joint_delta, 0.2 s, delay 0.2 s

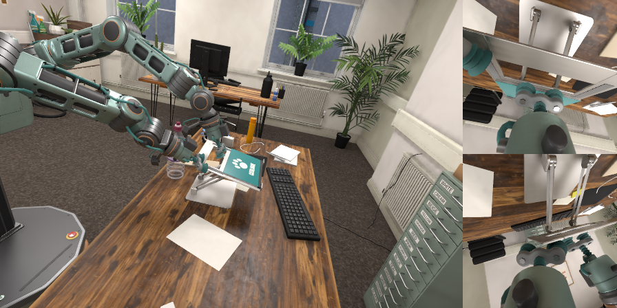R joints 110 -15 38 60 16 9 -19, 756 132 804, 75 39 -53, -41 91 8, 0. L joints 118 3 13 60 17 -30 -7, 785 234 806, 46 2 -89, -8 100 -2, 40. Torso joints 477. Camera 942 -505 1191, -15 88 -45, 96 24 15

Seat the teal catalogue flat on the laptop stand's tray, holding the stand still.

R498498499500501500499500 L490502504502502509498500
